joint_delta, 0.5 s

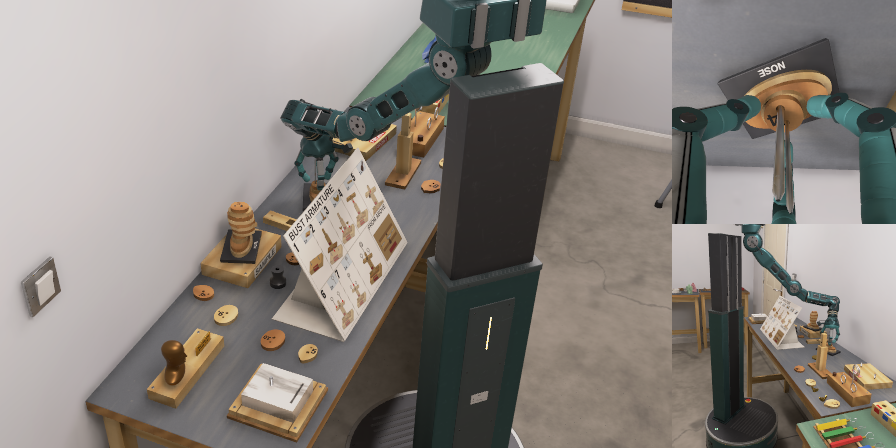R joints -28 39 41 -39 -89 -77, 537 166 69, -1 -1 -100, -33 94 0, 48, tips 0 -33 152, 28 16 152, -28 16 152. Torso joints 826. Base. Camera -1429 841 1409, 76 -28 -58, -35 -94 0

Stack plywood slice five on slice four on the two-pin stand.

R486455816477312328506t500497500i503502500m497502500 B500500500
